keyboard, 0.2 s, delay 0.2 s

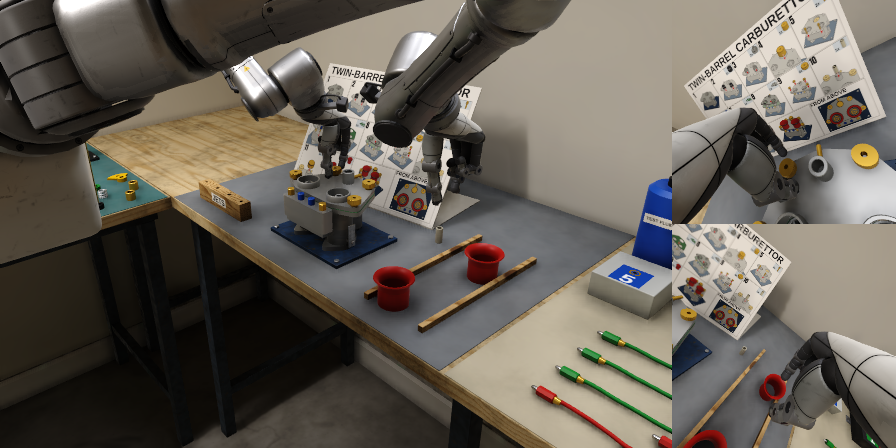R 166 353 822, 0 100 1, 69 -1 72, 22, tips 14 24 134, 16 78 136, 7 47 80, -11 43 72. L -8 414 1093, 0 100 0, -45 0 -89, 22, tips 14 -24 134, 16 -77 135, 7 -47 80, -11 -43 71. Base. Camera 537, -1 45 89, 100 2 0

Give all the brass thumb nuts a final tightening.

R> x1 L> f1 x7 thumb 1 -4 0 index 0 4 0
